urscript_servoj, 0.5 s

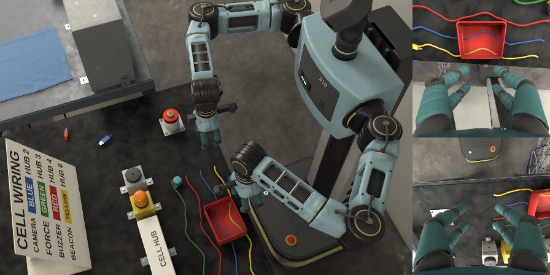R joints 91 23 -80 96 -88 100 170, 446 -35 1057, 0 0 -100, 10 99 0, 48, tips 19 -32 131, 19 32 131, -19 32 131, -19 -32 131. L joints 92 54 -82 115 -85 98 -29, 427 191 1053, 0 0 -100, 0 -100 0, 40, tips 19 28 131, 19 -28 131, -19 -28 131, -19 28 131. Torso joints 731. Base. Camera 732 719 2344, -19 -49 -85, -92 38 -2
servoj([1.5824, 0.3943, -1.4039, 1.6839, -1.5413, 1.7405, 2.9661]) # right
rq_move(146) # right
set_thumb([0.019, -0.032, 0.131]) # right
set_index([0.019, 0.032, 0.131]) # right
set_middle([-0.019, 0.032, 0.131]) # right
set_ring([-0.019, -0.032, 0.131]) # right
servoj([1.6094, 0.9361, -1.4363, 1.9989, -1.4818, 1.7137, -0.5008]) # left
rq_move(164) # left
set_thumb([0.019, 0.028, 0.131]) # left
set_index([0.019, -0.028, 0.131]) # left
set_middle([-0.019, -0.028, 0.131]) # left
set_ring([-0.019, 0.028, 0.131]) # left
set_torso([0.731])
set_base([0.000, 0.000, 0.0000])

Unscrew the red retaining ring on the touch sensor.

servoj([1.5862, 0.3824, -1.4042, 1.6852, -1.5404, 1.7434, 2.9786]) # right
servoj([1.6086, 0.9557, -1.4336, 2.0133, -1.4800, 1.7113, -0.5053]) # left
rq_move(163) # left
set_base([0.055, -0.109, -0.0448])
